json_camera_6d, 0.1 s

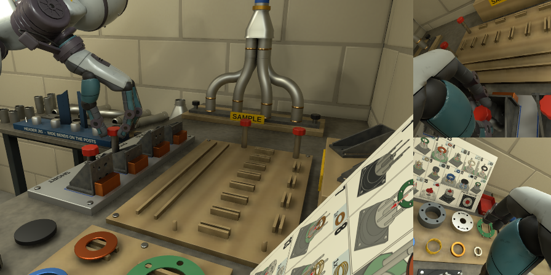R -342 -100 185, -2 94 33, 70 25 -67, 119, tips 21 -14 152, 30 130 154, 6 130 155. L -204 -20 653, -2 94 34, -98 6 -21, 19, tips 21 -38 153, 33 -76 154, 8 -78 154. Base. Camera 295, 2 -94 -33
{"right": {"position": [-0.342, -0.100, 0.185], "rotation": [0.711, -0.222, 0.667, 0.703, 0.249, -0.666], "gripper": 0.119, "thumb": [0.021, -0.014, 0.152], "index": [0.030, 0.130, 0.154], "middle": [0.006, 0.130, 0.155]}, "left": {"position": [-0.204, -0.020, 0.653], "rotation": [0.218, 0.337, -0.916, -0.976, 0.056, -0.212], "gripper": 0.019, "thumb": [0.021, -0.038, 0.153], "index": [0.033, -0.076, 0.154], "middle": [0.008, -0.078, 0.154]}, "base": [0.000, 0.000, 0.000]}

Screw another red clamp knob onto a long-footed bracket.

{"right": {"position": [-0.341, -0.101, 0.187], "rotation": [0.711, -0.221, 0.668, 0.703, 0.249, -0.666], "gripper": 0.119, "thumb": [0.021, -0.014, 0.152], "index": [0.030, 0.130, 0.154], "middle": [0.006, 0.130, 0.155]}, "left": {"position": [-0.204, -0.019, 0.654], "rotation": [-0.230, 0.321, -0.919, -0.973, -0.097, 0.209], "gripper": 0.005, "thumb": [0.023, -0.062, 0.145], "index": [0.031, -0.063, 0.150], "middle": [0.008, -0.067, 0.149]}, "base": [0.000, 0.000, 0.000]}
